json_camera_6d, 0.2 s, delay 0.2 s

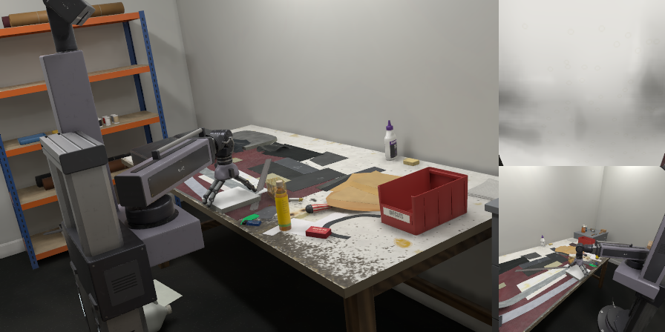R -73 131 1939, 14 95 28, 85 -26 45, 126, tips 18 -101 127, 18 102 128, -18 101 129, -18 -101 129. Camera 667, -14 -95 -28
{"arm": {"position": [-0.073, 0.131, 1.939], "rotation": [-0.504, -0.176, 0.846, 0.853, -0.256, 0.455], "gripper": 0.126, "thumb": [0.018, -0.101, 0.127], "index": [0.018, 0.102, 0.128], "middle": [-0.018, 0.101, 0.129], "ring": [-0.018, -0.101, 0.129]}}

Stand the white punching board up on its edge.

{"arm": {"position": [-0.070, 0.131, 1.937], "rotation": [-0.504, -0.176, 0.846, 0.853, -0.256, 0.455], "gripper": 0.126, "thumb": [0.018, -0.100, 0.128], "index": [0.018, 0.101, 0.129], "middle": [-0.018, 0.100, 0.130], "ring": [-0.018, -0.100, 0.130]}}
